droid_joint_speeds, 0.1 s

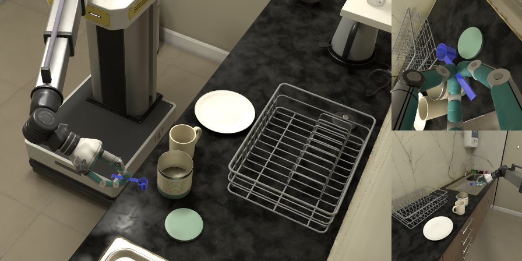R joints -29 190 192 58 -78 97, 721 598 171, -21 83 -52, 13 -50 -85, 5, tips 0 -9 146, 10 3 146, -11 3 146. Torso joints 669. Camera 1471 1120 1344, -62 -27 -73, -46 88 6

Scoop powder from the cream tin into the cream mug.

[0.00, -0.002, -0.002, -0.02, 0.00, 0.01, 1.00, 0.000, 0.000, 0.000, 0.000, 0.000, 0.000, 0.000, 0.000, 0.000, 0.100]
